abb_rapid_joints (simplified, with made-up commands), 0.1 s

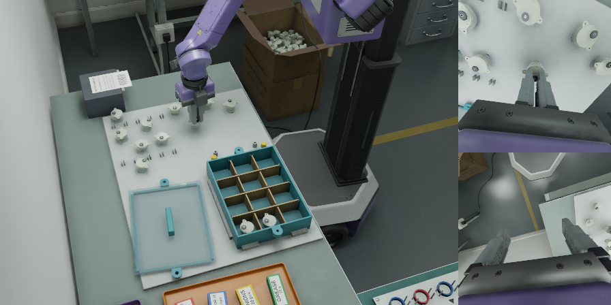R joints 156 28 54 126 -17 -79 90, 331 -75 273, 0 0 -100, 0 100 0, 94. L joints 133 -11 -9 100 36 -42 98, 512 250 63, 0 0 -100, -96 -27 0, 10. Torso joints 720. Base. Camera 646 1285 1036, -15 -67 -73, -98 20 1
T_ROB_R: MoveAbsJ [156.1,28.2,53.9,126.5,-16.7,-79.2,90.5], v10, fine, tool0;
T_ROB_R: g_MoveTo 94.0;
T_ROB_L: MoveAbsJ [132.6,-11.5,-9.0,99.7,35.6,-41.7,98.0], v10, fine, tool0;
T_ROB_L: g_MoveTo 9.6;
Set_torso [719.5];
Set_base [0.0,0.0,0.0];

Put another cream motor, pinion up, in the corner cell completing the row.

T_ROB_R: MoveAbsJ [156.1,28.1,54.0,126.5,-16.6,-79.2,90.5], v10, fine, tool0;
T_ROB_L: MoveAbsJ [140.0,-7.5,-9.2,103.9,30.5,-44.6,86.9], v300, fine, tool0;
T_ROB_L: g_MoveTo 0.0;
